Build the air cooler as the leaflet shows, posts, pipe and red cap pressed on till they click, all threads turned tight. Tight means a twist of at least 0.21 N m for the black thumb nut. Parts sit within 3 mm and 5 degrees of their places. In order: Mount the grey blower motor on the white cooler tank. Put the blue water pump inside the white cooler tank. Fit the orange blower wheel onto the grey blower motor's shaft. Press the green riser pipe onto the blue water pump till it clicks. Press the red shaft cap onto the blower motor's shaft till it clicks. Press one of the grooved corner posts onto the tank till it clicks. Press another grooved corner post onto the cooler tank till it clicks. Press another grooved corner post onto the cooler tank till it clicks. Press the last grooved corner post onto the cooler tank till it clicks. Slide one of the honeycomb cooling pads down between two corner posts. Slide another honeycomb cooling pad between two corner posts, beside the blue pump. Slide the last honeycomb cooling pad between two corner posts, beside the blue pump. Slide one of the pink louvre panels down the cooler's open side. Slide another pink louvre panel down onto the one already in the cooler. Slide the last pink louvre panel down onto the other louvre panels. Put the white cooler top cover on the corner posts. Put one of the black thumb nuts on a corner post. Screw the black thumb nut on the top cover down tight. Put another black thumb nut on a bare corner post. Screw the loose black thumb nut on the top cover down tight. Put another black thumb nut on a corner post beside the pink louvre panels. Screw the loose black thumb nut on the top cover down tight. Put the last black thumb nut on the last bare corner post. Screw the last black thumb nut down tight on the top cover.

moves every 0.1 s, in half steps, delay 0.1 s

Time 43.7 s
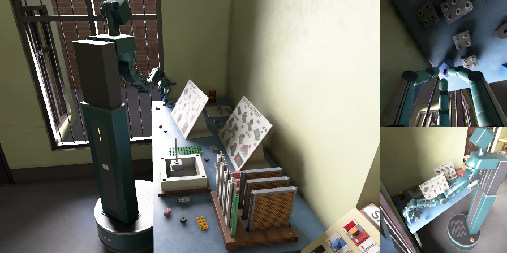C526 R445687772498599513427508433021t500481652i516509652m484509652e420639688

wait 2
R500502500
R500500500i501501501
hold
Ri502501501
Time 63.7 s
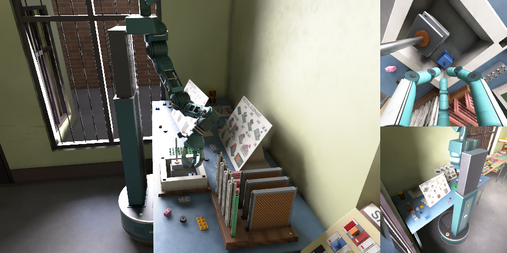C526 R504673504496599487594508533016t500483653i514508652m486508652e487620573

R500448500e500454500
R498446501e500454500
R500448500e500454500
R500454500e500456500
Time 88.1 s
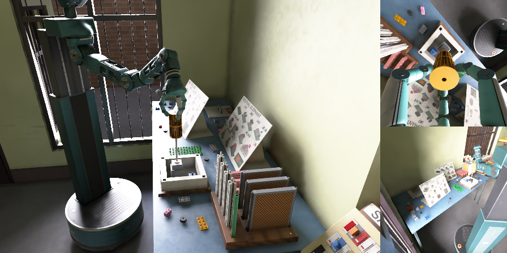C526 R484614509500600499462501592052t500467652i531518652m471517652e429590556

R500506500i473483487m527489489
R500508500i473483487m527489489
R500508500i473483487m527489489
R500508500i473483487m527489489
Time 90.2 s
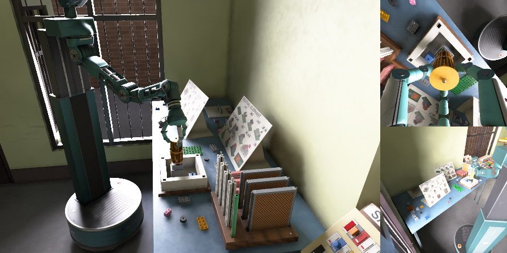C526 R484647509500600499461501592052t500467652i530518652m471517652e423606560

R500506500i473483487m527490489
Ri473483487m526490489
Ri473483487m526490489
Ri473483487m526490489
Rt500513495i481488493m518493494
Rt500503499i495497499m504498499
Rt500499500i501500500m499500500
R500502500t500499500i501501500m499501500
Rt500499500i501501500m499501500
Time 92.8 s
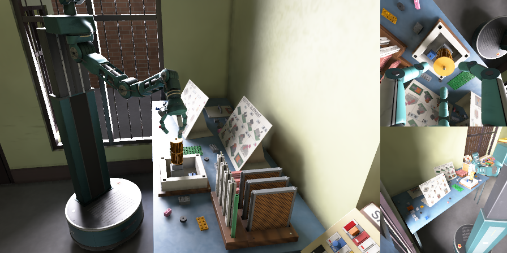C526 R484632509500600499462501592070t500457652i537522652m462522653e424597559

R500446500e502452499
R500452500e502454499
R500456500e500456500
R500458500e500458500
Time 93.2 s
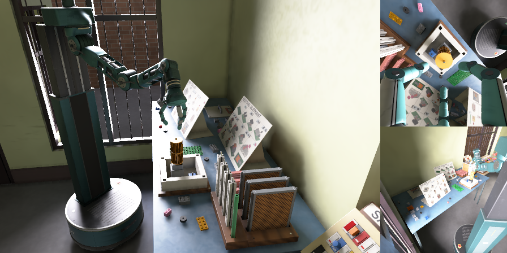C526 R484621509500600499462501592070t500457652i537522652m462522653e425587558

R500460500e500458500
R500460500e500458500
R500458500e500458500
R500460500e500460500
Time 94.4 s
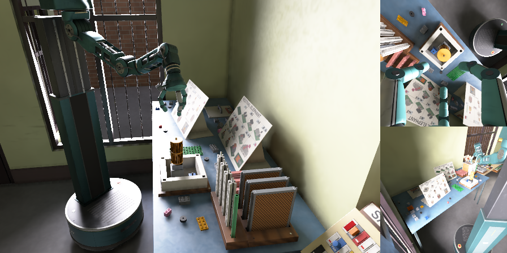C526 R484607509500600499462501592070t500457652i537522652m462522653e424572559

B508500491
B520500477
R502502496 B534499457
B546497435
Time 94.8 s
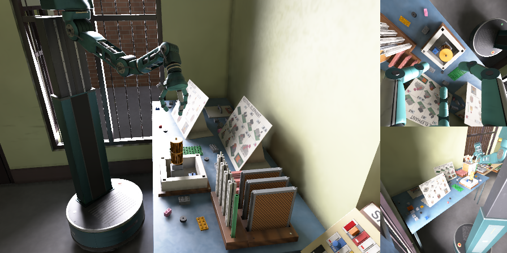C526 R486606502501600499464502593070t500457652i537522652m462522653e428572552

R505508485 B555495423
B562494417
B566493416
B567493417
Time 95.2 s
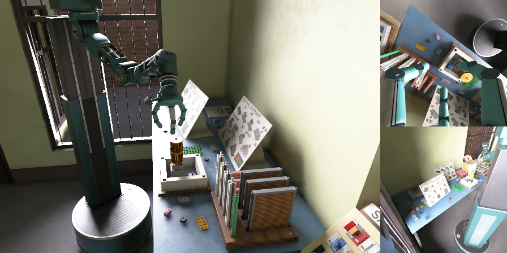C526 R479607457500600499484501599070t500457652i537522652m462522653e432572519

B565493422
B559493431
B550494442
B538495458
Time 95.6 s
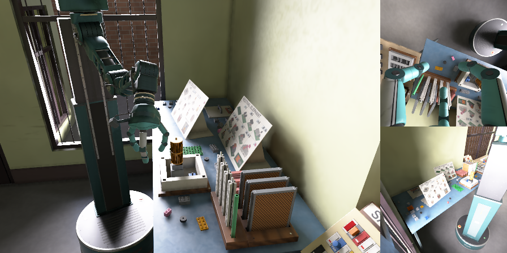C526 R463608415500600500505500600070t500457652i537522652m462522653e430572486

R497494507 B525496476
B512497492
R504494514 B508497508
B515497521
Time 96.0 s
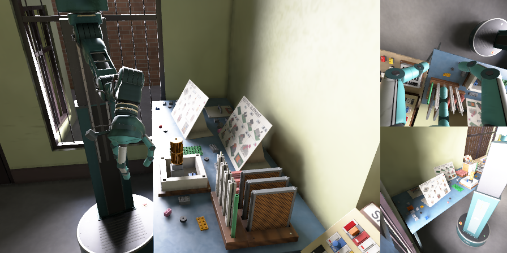C526 R459607406500600500509500600070t500457652i537522652m462522653e430572478

B528498537
B540499556
R509512485501498502500 B549501573
B556502582
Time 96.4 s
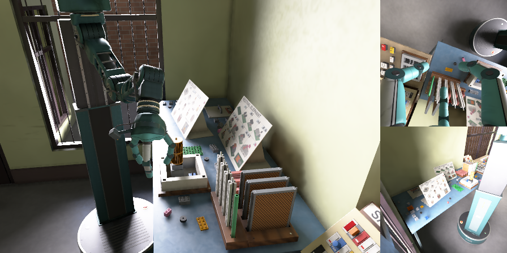C526 R482607403500600499498501600070t500457652i537522652m462522653e446572471

R509500503 B559503588
B560504588
B558505586
B554504579
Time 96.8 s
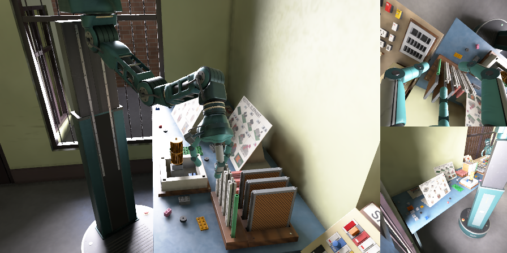C526 R528607408500600499476501597070t500457652i537522652m462522653e476572466

B545504567
B536503554
R495496503 B525502539
R491494504 B513502520
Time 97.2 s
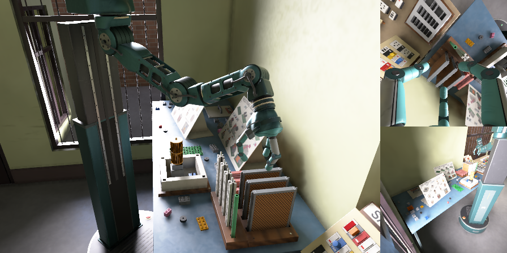C526 R557608416500600499462501592070t500457652i537522652m462522653e497572467

hold
R490494499
hold
hold
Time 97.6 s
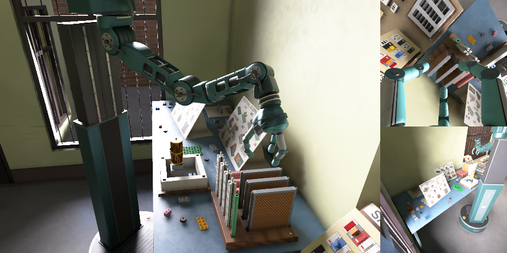C526 R557607418500600499460501592070t500457652i537522652m462522653e498572467

hold
hold
hold
hold
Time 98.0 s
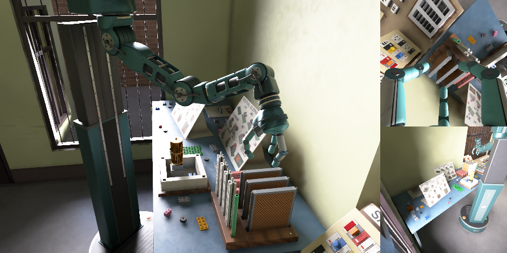C526 R558607417500600499460501592070t500457652i537522652m462522653e498572467

hold
hold
R482526495t500504501i497498501m504498500 B500500500
R461554492t500509501i492495501m509495500
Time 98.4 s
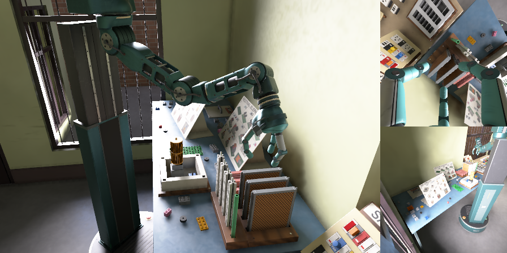C526 R557608417500600499460501592068t500458652i537521652m463521653e497574467

R444576491t500512500i490494500m511494499
R437580491502500499500t500513500i489494500m511494500
R434584491t500505500i495497500m504497500
R440580492t500506498i492495497m508495497
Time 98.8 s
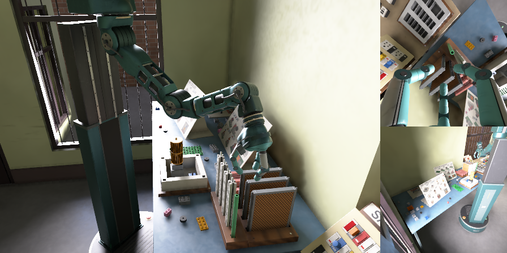C526 R544625415500600500461501592042t500472653i526515653m474515653e486589468

R459570496t500503500i498499500m502499500
R476558499501502502500t500502499i498499499m502499499
R491534501t500509497i489494496m510494496
Rt500501501i499500501m500500501
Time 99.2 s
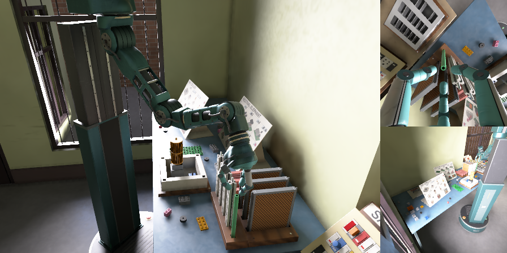C526 R538636415500600500461500592031t500476651i521512651m479512651e480595470

Rt500502500i497498500m503498500
Rt500509497i489494495m511494495
Rt500498501i502501501m498501501
hold
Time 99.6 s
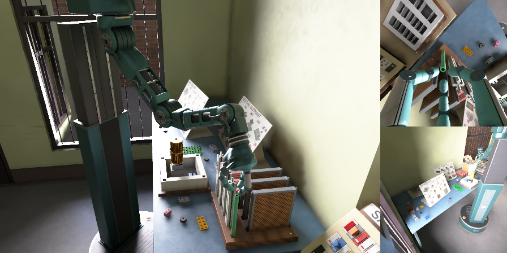C526 R538637415500600500461500592015t500483650i513508649m487508649e480595470

hold
hold
hold
R500528500
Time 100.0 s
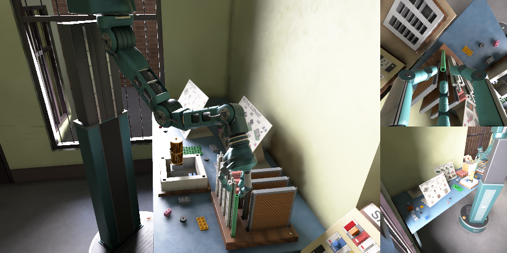C526 R538637415500600500461500592032t500476653i521512652m479512652e480595470

R501556497
R499572498
R502564499
R502552499
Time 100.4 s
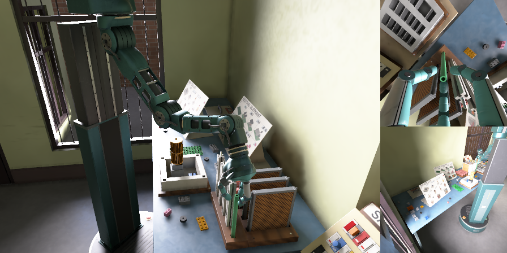C526 R538649415500600500461499592032t500476653i521512652m479512652e479596471

R500540500
R500530500
R500524500
R500512500
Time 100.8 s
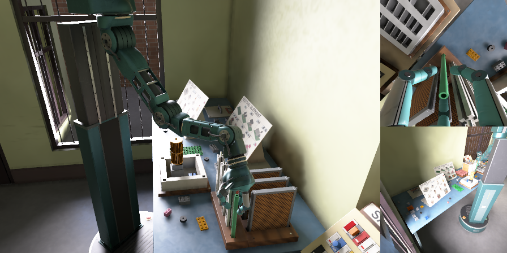C526 R538656414500600500461500592032t500476653i521512652m479512652e479596471

R500504500
hold
R500500500
Rt500503500i498499500m502499500
Rt500505500i496498500m504498500
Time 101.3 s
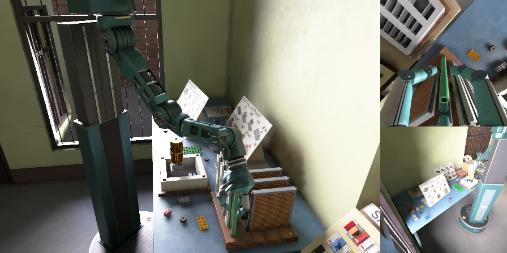C526 R538657414500600500461500592032t500476653i521512652m479512652e479597471

Rt500506500
Rt500506500i496498500m504498500
Rt500505500i496498500m504498500
Rt500505500i496498500m504498500
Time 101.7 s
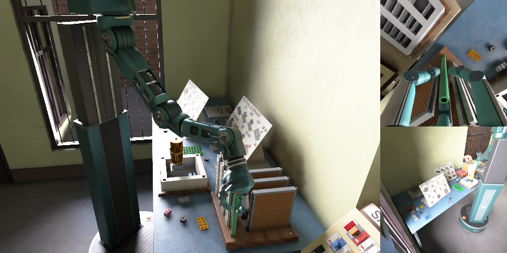C526 R538657414500600500461500592020t500484653i516509652m484510652e479597471

Rt500505500i496498500m504498500
Rt500505500i496498500m504498500
Rt500506500i496498500m504498500
Rt500501500i499500500m504498500
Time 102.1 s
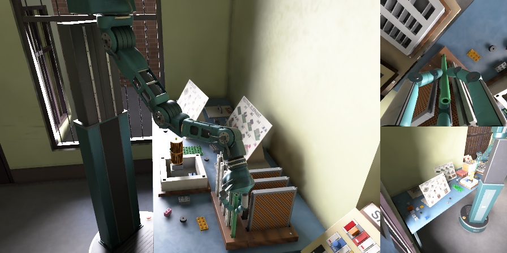C526 R538657414500600500461500592011t500489653i513508653m487507653e479597471

Rt500506497i492495496m507496496
Rt500517490i479488486m520488486
Rt500526482i468482474m530483475
Rt500527481i467481471m531482473
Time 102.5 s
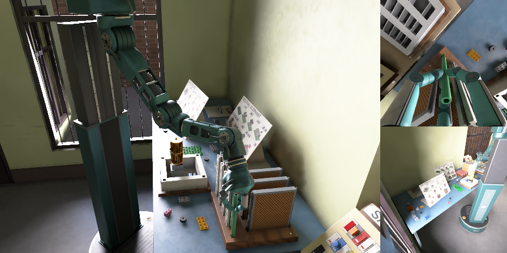C526 R538657414500600500461500592007t500491652i512507652m490506651e479597471

Rm530483475
Rt500525483i467481472
Ri467481473
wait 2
R500468500
R498434501
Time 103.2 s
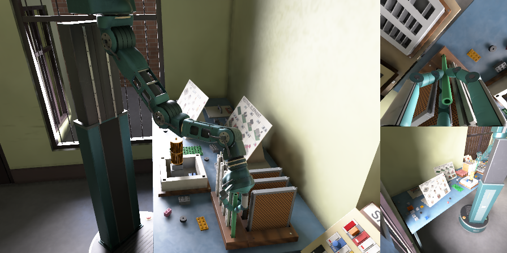C526 R538656415500600500461500592006t500492651i512507652m490506651e479597471

R491408504
R477404508
R453410516i467481472m530484476
R433424525
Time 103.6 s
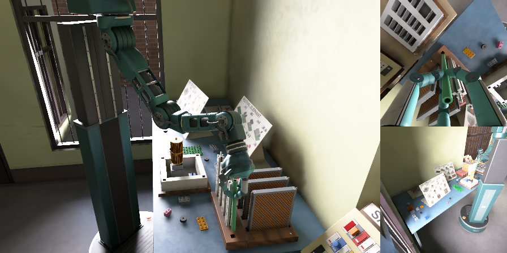C526 R535638416500600500461500592006t500492651i512507652m490506651e477598472

R415446532502500503500m530484476
R407464537m530485476
R405482541504500502500m530485476
R409490543m530485476
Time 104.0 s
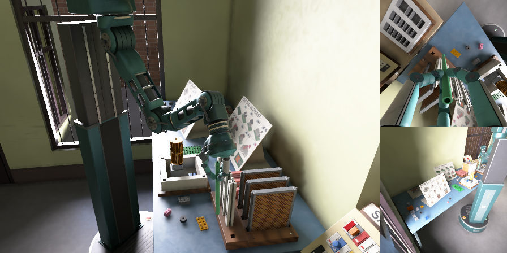C526 R518627423500600500461500592006t500492651i512507652m490506651e468606476

R424494538t501524483m530485476
R442496531502502503500t501524483m530485476
R466498518t501524483m530485476
Rt501524483m530485476
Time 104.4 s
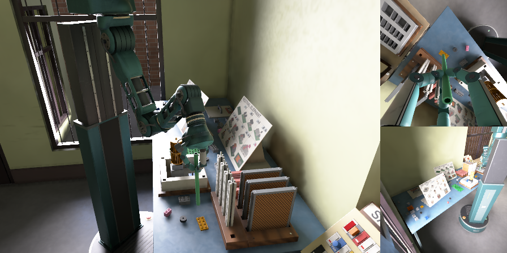C526 R504626430499600501462499592006t500492651i512507652m490506651e461611480

Rt501524483m530485476
Rt501524483m530485476
Rt501524484m530485477 B499500501
Rt501524484m530486477 B491500511
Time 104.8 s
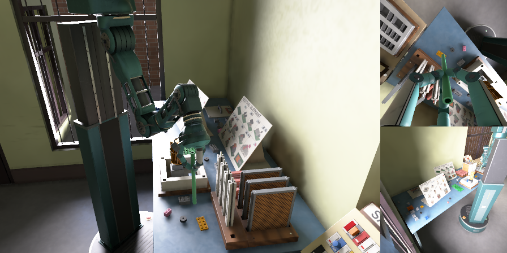C526 R503626430499600502462498592006t500492651i512507652m490506651e461611480

Rt501524483i467480471m530486476 B477499528
R498498504t501524483m530486476 B461498547
Rt501524484m530486477 B451497559
R491494511t501524484i467480471m530486477 B448497562
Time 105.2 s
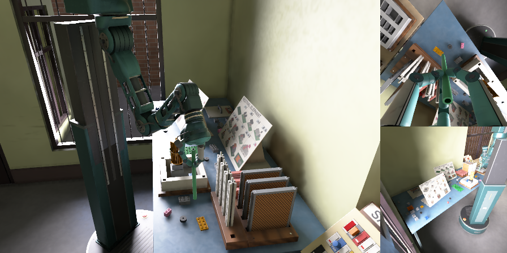C526 R503627444498600502454497589006t500492651i512507652m490506651e454611493

R494496506t501524484m530486477 B452497557
Rt501524484i467480471m530486477 B463498544
Rt501524484i467480471m530486477 B479499525
R509506489t501524484i467480471m530486477 B492500512
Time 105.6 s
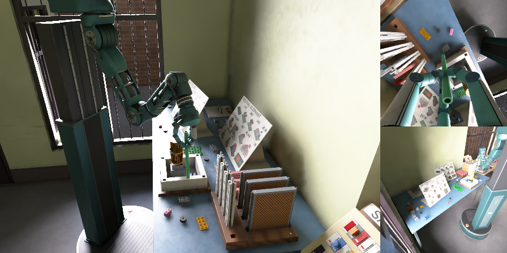C526 R496625470499600501441499581006t500492651i512507652m490506651e443611507

R509506492t501524484i467480471m530486477 B497500517
Rt501524484i467480471m530487477 B495499535
R499498506t501524484i467480471m530487477 B491499553
Rt501524484i466480470m530487477 B488499563
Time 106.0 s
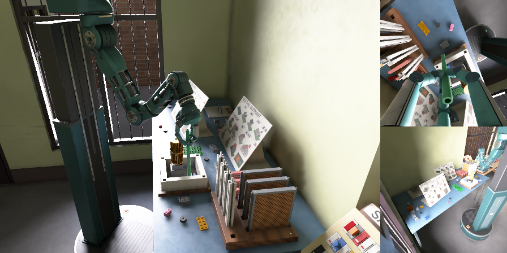C526 R500627476498600502435497576006t500492651i512507652m490506651e444611513

R494496506t501524484m530487477 B487499565
R498500501500498500500t501524484m530487477 B489499559
Rt501524484m530487477 B492499547
R504502495t501524484m530487477 B495499528
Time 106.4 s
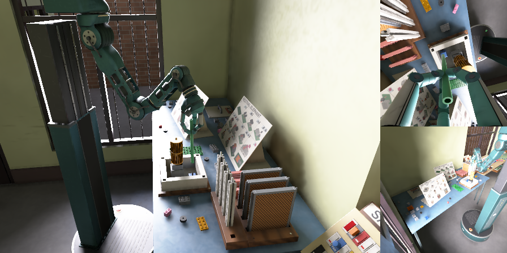C526 R503626500498600501422498563006t500492651i512507652m490506651e442611524

Rt501524484m530487477
R499500496500502500500t501524484m530487477
Rt501524484i466480470m530487477
Rt501524485i466480470m530487478
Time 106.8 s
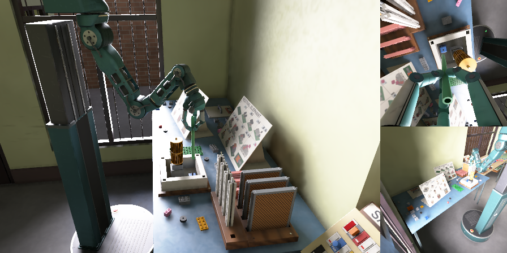C526 R503626503498600501421498561006t500492651i512507652m490506651e442611524

Rt501524485i466480470m530487478
Rt502524484i466480470m530487478
Rt502524484i466480470m530488478
Rt502524484i466480470m530488478
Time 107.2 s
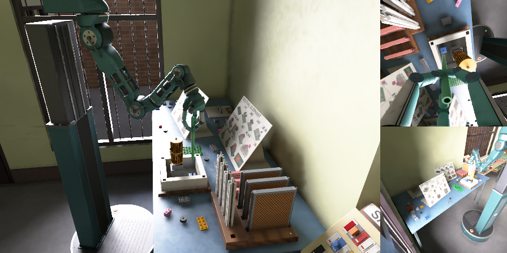C526 R503626502498600501421498561006t500491652i512507652m490506651e442611524

Rt502524484m530488478
Rt502524484m530488478
Rt502524484i466480469m530488478 B500500500
R499510503t502524484i466480469m530488478
R499520503t502524484i466480469m530488478
R499518503t502524484i466480469m530488478
Rt502524484i466480469m530488478
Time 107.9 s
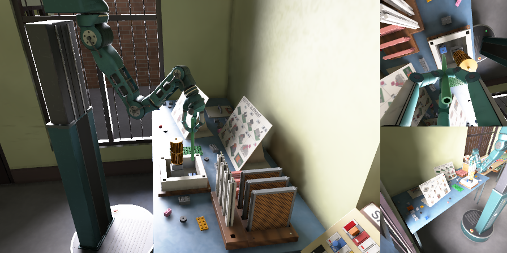C526 R503629503498600501421498561006t500491652i512507652m490506651e440612525

Rt502524484i466480469m530488478
R500500500t502524484i466480469m530488478
Rt502524484i466479469m530488479
Rt502524484i466479469m529488479
Rt502524484i466479469m529488479
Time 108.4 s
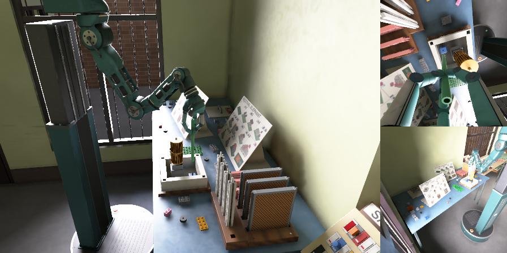C526 R503629503498600501421498561006t500491652i512507652m490506651e440612525

Rt502524484i466479469m530488479
Rt502524484i466479469m530489479
Rt502524484i466479469m529489479
R500502500t502524484i466479469m530489479
R501526502498498501500t502523484i466479469m529489479
R501556504496498501500t502523484i466479469m529489479
R499572506496500501500t502523484i466479469m529489479
R501566504496500501500t502523485i466479469m529489479
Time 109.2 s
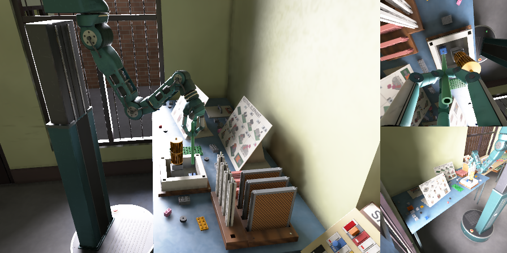C526 R503637503497600499420499560006t500491651i512507652m490506651e435614527

R500544500497500499500t502523485i466479469m529489479
R500518500t502523485i466479469m529489480
Rt502523485i466479469m529489480
Rt502523485i466479469m529489480
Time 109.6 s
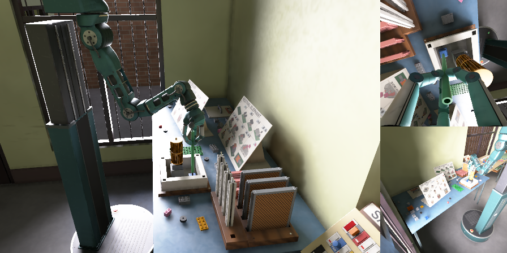C526 R503644504497600497420499561006t500491651i512507652m490506651e433615528

Rt502523485i466479469m529489480
Rt502523485i466479469m529489480
Rt502523485i466479469m529489480
Rt502523485i466479469m529489480
Rt502523485i466479469m529490480
R498502501t502523485i466479468m529490480
Rt502523485i466479468m529490480
R498500501t502523485i466479468m529490480
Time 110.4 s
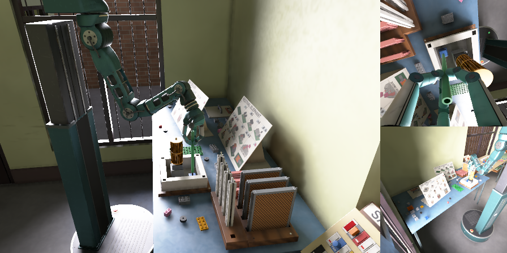C526 R503644504497600497420500560006t500491651i512507652m490506651e432615528

Rt502523485i466479468m529490480
Rt502523485i466479468m529490480
Rt502523485i466479468m529490480
Rt502523485i466479468m529490480
Rt502523485i466479468m529490480
Rt502523485i466479468m529490480
Rt502523485i466479468m529490480
Rt502523485i466479468m529490480
Rt502523485i466479468m529490480
R501500502t502523485i466479468m529490480
Rt502523485i466479468m529490480
Rt502523485i466479468m529490480
Rt502523486i466479468m529491481
Rt502522486i466479468m529491481
Rt502523486i466479468m529491481
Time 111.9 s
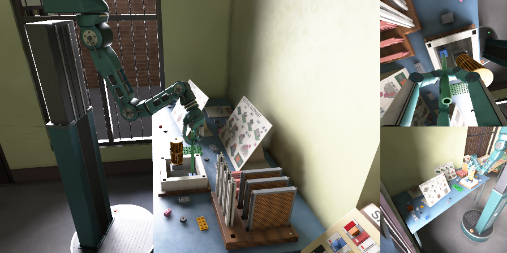C526 R503644504497600497420500560006t500491652i512507652m490506651e432615528

Rt502523485i466479468m529491481
Rt502523485i466479468m529491481
Rt502523485i466479468m529491481
Rt502523485i466479468m529491481
Rt502523485i466479468m529491481
R502502499t502523485i466479468m529491481
R502504499t502523485i466479468m529491481
R502506499t502523485i466479468m529491481
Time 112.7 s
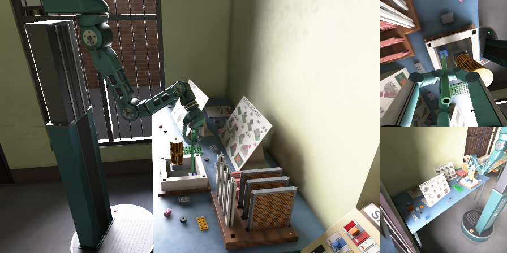C526 R503645504497600497420499560006t500491652i512507652m490506651e432615528

R500506500t502523485i466479468m529491481
R500508500t502523485i466479468m529491481
R500506500t502523485i466479468m529491481
R500504500t502523485i466479468m529491481
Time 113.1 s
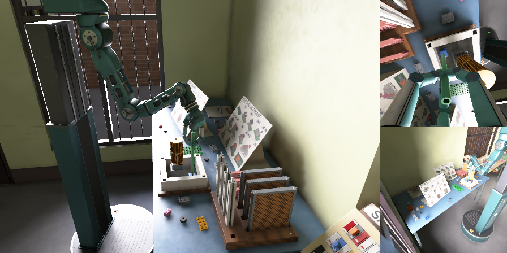C526 R504646504497600497420499560006t500491652i512507652m490506651e432615528

R500502500t502523485i466479467m529491481
Rt502523485i466479467m529491481
Rt502523485i466479468m529491481
Rt502523485i466479468m529491481
Rt502522486i467479469m527492482
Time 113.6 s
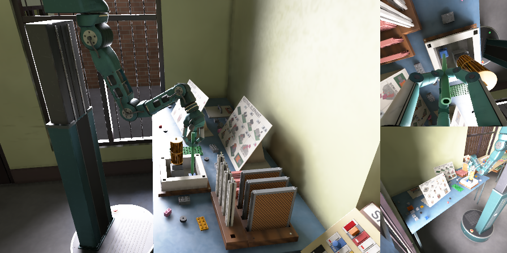C526 R504646504497600497420500560006t500491652i512507651m490506651e432615528

R500504500t502517490i472482476m521496488
R500510500t502513493i476484481m517499492
R500516500t502511494i479486484m515500494
R500520500t502510495i481487487m513500495
R500526500t501509495i483488488m512500495
